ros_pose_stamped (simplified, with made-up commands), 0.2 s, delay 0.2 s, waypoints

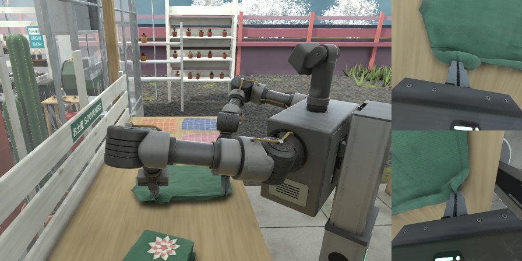R 339 60 839, -14 14 -98, -75 -67 0, 3. L 520 282 861, 21 -24 -95, -74 -67 0, 3. Base. Camera -200 906 1486, 60 -72 -36, -77 -64 0
right_pose: {position: {x: 0.3391, y: 0.0600, z: 0.8395}, orientation: {x: -0.908, y: 0.406, z: 0.092, w: 0.039}}
right_gripper: {position: 0.0034}
left_pose: {position: {x: 0.5197, y: 0.2822, z: 0.8605}, orientation: {x: 0.901, y: -0.403, z: 0.147, w: 0.065}}
left_gripper: {position: 0.0034}
base: {forward: 0.0000, left: 0.0000, turn_left: 0.000}

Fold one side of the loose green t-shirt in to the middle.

right_pose: {position: {x: 0.3482, y: 0.0490, z: 0.8437}, orientation: {x: -0.901, y: 0.404, z: 0.145, w: 0.062}}
right_gripper: {position: 0.0009}
left_pose: {position: {x: 0.5363, y: 0.2639, z: 0.8704}, orientation: {x: 0.908, y: -0.405, z: 0.100, w: 0.045}}
left_gripper: {position: 0.0016}
